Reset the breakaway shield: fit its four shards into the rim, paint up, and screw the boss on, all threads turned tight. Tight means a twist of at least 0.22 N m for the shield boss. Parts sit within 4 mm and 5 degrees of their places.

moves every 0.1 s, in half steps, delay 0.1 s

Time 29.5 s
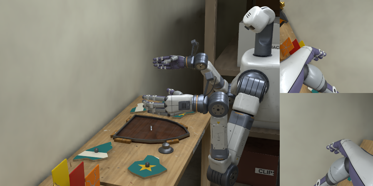C519 R522624732406501466467513594096t515488623i521606624m504606625r487607622l472604602e624681754 L513612568436500576576498564096t515512623i521394624m504394625r487393622l472396602e574694564

hold
R500496500 L500496500
R500484500e500484500 L500484500e500484500
R500470500e502468499 L500470500e501468502
R500454500e500456500 L500454500e500456500
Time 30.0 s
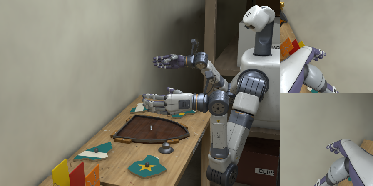C519 R522621732406501466467513594096t515488623i521606624m504606625r487607622l472604602e623678754 L513609568436500576576498564096t515512623i521394624m504394625r487393622l472396602e574690564

R502446499e494452502 L502446499e494448492
R500444500e492450503 L500444500e493448490
R500452500e498454501 L500452500e498452497
R500456500e500456500 L500456500e500454500
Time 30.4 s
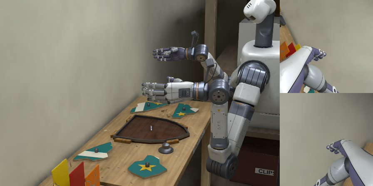C519 R522610732406501466467513594096t515488623i521606624m504606625r487607622l472604602e622668754 L513598568436500576576498564096t515512623i521394624m504394625r487393622l472396602e573680562

R500456500e500456500 L500456500e501456502
R500456500e500456500 L500456500e500456500
R500456500e500456500 L500458500e500458500
R500458500e500458500 L500458500e500458500
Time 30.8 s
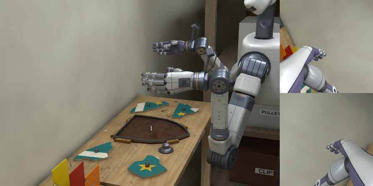C519 R522601732406501466467513594096t515488623i521606624m504606625r487607622l472604602e622659754 L513589568436500576576498564096t515512623i521394624m504394625r487393622l472396602e573671562

R500460500e502458499 L500458500e501458502
R500466500e508460497 L500464500e506462508
R500476500e511468498 L500476500e510472515
hold
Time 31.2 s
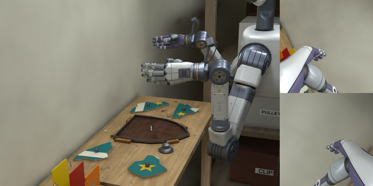C519 R522594732406501466467512594096t515488623i521606624m504606625r487607622l472604602e623651754 L513582568436500576576498564096t515512623i521394624m504394625r487393622l472396602e574664564

hold
hold
hold
hold
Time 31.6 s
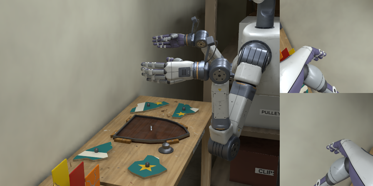C519 R522594732406502467467513594096t515488623i521606624m504606625r487607622l472604602e624651754 L513582568436500576576498564096t515512623i521394624m504394625r487393622l472396602e574664564

hold
Li499500500m500504500
Li498500500m500524497r500516501l500505502
Li496500500m501551480r500543492l502529507
Li495500500m502556456r502563465l506558492
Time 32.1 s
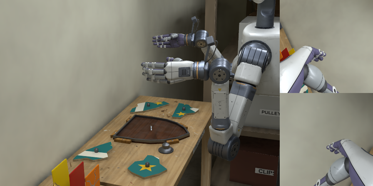C519 R522594732406501466467513594096t515488623i521606624m504606625r487607622l472604602e624651754 L513582568436500576576498564090t515512623i519394624m504419621r487411622l472404606e574663564

Lm502536456r503550448l507559464
Lm501513472r503524456l505535455
Lm501503491r501504478l501508466
Lm500501495l500500485
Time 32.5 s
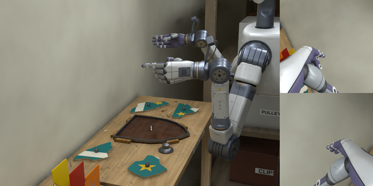C519 R522594732406501466467513594096t515488623i521606624m504606625r487607622l472604602e624651754 L513582568436500576576498564071t515512623i515396624m506456579r490460570l478461566e574663564

Lr500499496l501500494
Ri499500500m500496500
Ri497500500m500476497r500484501l500495502 Lr500500498
Ri496500500m501449480r500456492l502471507 Lr500500499
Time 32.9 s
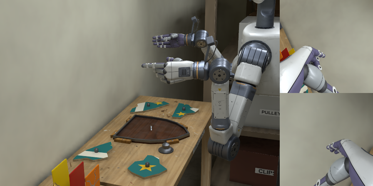C519 R522594732406501466467513594096t515488623i520606624m504599625r487604622l472603603e624651754 L513582568436500576576498564071t515512623i515396624m506456575r490460567l479461560e574663564

Ri495500500m502444456r502437465l506442492
Rm502464456r503451448l507441464
Rm501486472r503477456l505465455
Rr501496478l501491468
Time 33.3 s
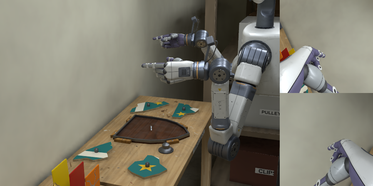C519 R522594732406501466467513594072t515488623i515605624m506545580r490540575l479538575e624651754 L513582568436500576576498564071t515512623i515396624m506456575r490460566l479461560e574663564

Rm500499495r500500495l500500488
Rr500500496l501500494
hold
Rr500500498l501500498
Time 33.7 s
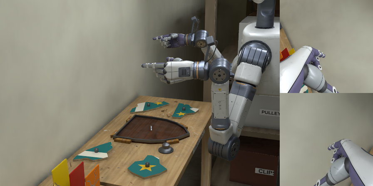C519 R522594732406501466467513594072t515488623i515605624m506544575r490540567l479539561e624651754 L513582568436500576576498564071t515512623i515396624m506456575r490460566l479461560e574663564

Rr500500499l500500499
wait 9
R496518505501502497500t500508502i500486502 L485516510499504498500t500492501i500508501
R491540508503504493500t500512502i500483502 L470532520494510495500t500488501i500512501
R484570516506510484500t500512501i500484501 L455546526485524489500t500486501i500512500
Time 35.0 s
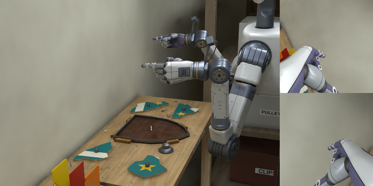C519 R521596733406503467468513594065t515491624i515598625m506544575r490540566l479539560e625652753 L511584569437501578578498563064t515508624i515402626m506456575r490460566l479461560e575664566

R479590519510518472500t500511500i500489500e502510489 L447550529475538485500t500487500i500506499
R475604520513524462500t500509500i500489500e487506487 L444550528469548483500t500487500i500507499
R474608518512528458500t500511500i500489500e474506484 L446548527467550484500t500487500i500512500
R475612520510528454500t500511500i500496500e467506476 L448546526464550486500t500489500
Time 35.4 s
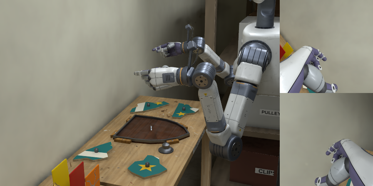C519 R517615737405524480482511598042t515505625i515581626m506544575r490540566l479539560e624654751 L502595576461521590592499540042t515492624i515413626m506456575r490460566l479461560e574660556

R476612521507528454500t500509500i500497500e462506473 L450544529462550490500t500496500i500505500
R475614520506528455500t500499500i500497500m500500499e457506469 L451544531461550493500t500498500i500504500
R475614520505530453500t500500499i500493499m500500497r500501498l500500498e452504465 L449546532462552497500t500502500i500501500
R474614518503528454500t500503500i500499500m500500499r500501500l500500499e448500463 L449546532462550501500t500497500i500506500m500500498r500500498l500500499
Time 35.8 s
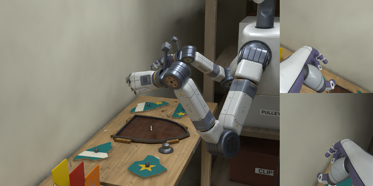C519 R513639742415553500505508600032t515513625i515576626m506544574r490540566l479539560e615655745 L493605582495546588600498506031t515485624i515422626m506456575r490460566l479461560e566649546

R475616517500528454500m500500501e447498461 L451546531462550504500t500498500i500501500m500500499r499500500l499500500
R477614516498528455500t500502500i500501500r500500501e445496458 L452546533461550507500t500496500i500505500m500500499r500500499l500500499
R480610514497526456500t500502500i500501500m500500501e444492456 L453546534463550510500t500499500i500499500m500500501r500500501l500500501
R485598510495522465500 L454548536464550515500
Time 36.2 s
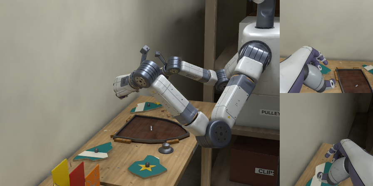C519 R508663746437576515526503596028t515516625i515575625m506543574r490541566l479539559e605655736 L484615588523568570596498471026t515482624i516426626m506456573r490460566l479461559e555637543

R490582507496516473500 L457548536466550518500
R493560505496510483500 L459548535467550523500
R497542502 L460548534468550524500
R499522503499502498500 L462550536472550526500
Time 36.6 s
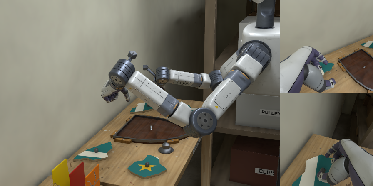C519 R507679747453586518536500593028t515517625i515576625m506543574r490540566l479539559e600654731 L476626594533585541580499440027t515482624i516424626m506456574r490460566l479461560e544629549

L462552536473550528500
L463552535477550530500
L465552531479550533500
L467554530483550536500
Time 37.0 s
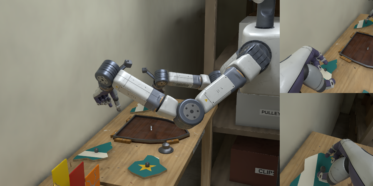C519 R507681748453586518537500593027t515517625i515576625m506543574r490540566l479539559e600655731 L468637600525596515554499416027t515482624i516424626m506456574r490460566l479461560e537626557

L467554530484552537500
L469554529489552537500
L469556526492550537500
L471558525495550539500
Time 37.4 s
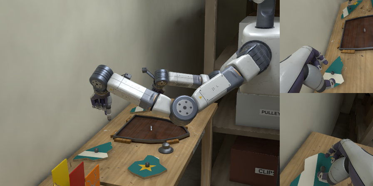C519 R507681748453586518536500593027t515517625i515576625m506543574r490540566l479539559e600655731 L461648605503600500521499402027t515482624i516424626m506456574r490460566l479461560e535627563

L471560522498552540500
L473562521503552539500
L473564521504550538500
L475566517509550538500
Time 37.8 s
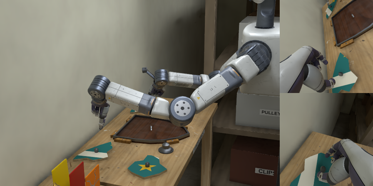C519 R507681747453586518536500593027t515517625i515576625m506543574r490540566l479539559e600655731 L454660610476597503486500401027t515482624i516424626m506456574r490460566l479461560e535630567

L477566516512550535500
L478566510511544531500
L481568511510536525500
L487560506508522516500
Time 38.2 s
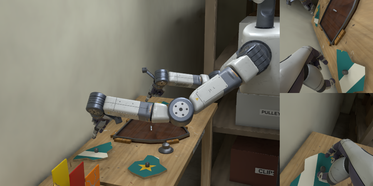C519 R507681747453586518536500593027t515517625i515576625m506543574r490540566l479539559e600655731 L449673613459589521455500411027t515482624i516424626m506456574r490460566l479461560e533631573

L493544505504512509500
L498524501
hold
hold
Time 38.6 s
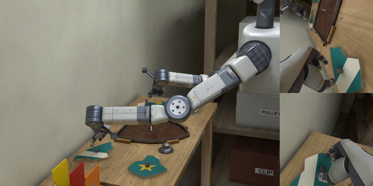C519 R507681748453586518536500593027t515517625i515576625m506543574r490540566l479539559e600655731 L447681614455585527448500415027t515482624i516424626m506456574r490460566l479461560e532631576

hold
L497514499t500495500i500505500
L496530498
L496538498i500505500
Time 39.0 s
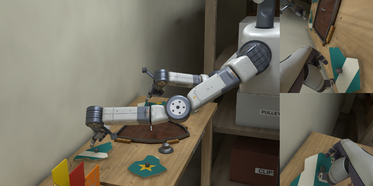C519 R507681747453586518536500593027t515517625i515576625m506543574r490540566l479539559e600655731 L447683614455585527448500415024t515480624i516426626m506456574r490460566l479461560e532630578

L499534498t500496500i500506500
L499526498t499496500i499506500
L500518500t499496500i499506500
L500510500t500496500i500506500
